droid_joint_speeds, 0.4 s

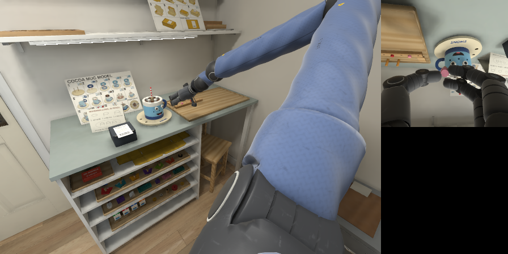R joints 19 123 -46 113 -12 -9 37, 642 -847 165, 75 -24 -61, 34 94 5, 7, tips 0 -17 158, 15 16 160, -15 8 158. Torso joints 622. Base. Head -60 32. Camera 98 -86 560, 43 -73 -53, -86 -51 0

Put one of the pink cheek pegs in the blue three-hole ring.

[-0.37, -0.01, 0.20, 0.18, 0.21, -0.73, -1.31, 1.00, 0.000, 0.000, 0.000, 0.000, 0.000, 0.000, 0.000, 0.000, 0.000, 0.002, 0.000, 0.000, 0.000, 0.00, 0.00]
